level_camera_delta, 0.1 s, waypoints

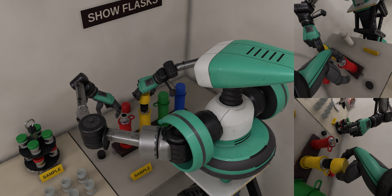R -42 841 1147, -16 86 48, -95 1 -33, 50, tips 15 13 124, 23 78 125, 6 78 125, -10 43 56, -22 42 51. L -208 860 1023, 1 100 -2, -99 0 -16, 58, tips 15 -10 124, 24 -83 125, 7 -83 125, -10 -40 66, -22 -39 60. Base. Camera 1116, -2 60 80, 100 3 0

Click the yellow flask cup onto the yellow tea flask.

R498504495500500501486t502535491i498482496m500481495r500500500l501498502 L500500500501500501499t500499500i500500500m500500500r500501499l500500500 B500500500
